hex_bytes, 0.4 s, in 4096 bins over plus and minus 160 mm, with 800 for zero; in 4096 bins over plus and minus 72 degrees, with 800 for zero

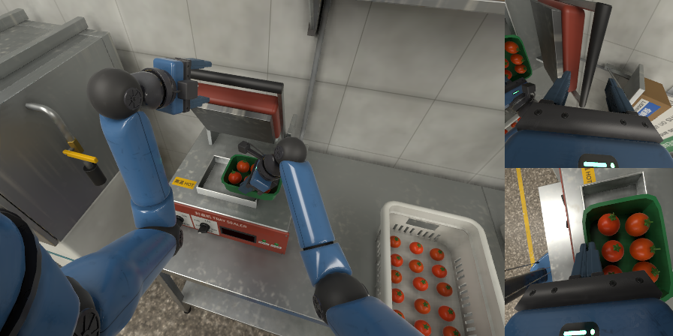R -22 644 475, -50 85 17, 29 -2 96, 3. L -110 325 528, 43 40 81, 12 -91 39, 65. Camera 903, 0 76 65, 100 0 0

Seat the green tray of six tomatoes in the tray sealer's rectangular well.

A708A39DC800800800FF08008008008008008004DD
